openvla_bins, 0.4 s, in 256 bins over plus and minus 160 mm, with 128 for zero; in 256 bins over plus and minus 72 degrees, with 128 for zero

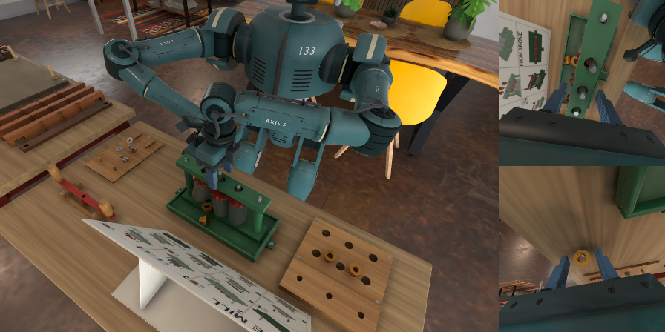R -202 -26 926, -49 38 78, -52 59 -62, 48. L -70 24 659, -7 68 73, 51 -60 61, 54. Base. Camera 1475, 5 -70 -72

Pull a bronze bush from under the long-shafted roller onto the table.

127 128 128 129 129 127 11 128 128 128 128 128 128 126 128 128 128
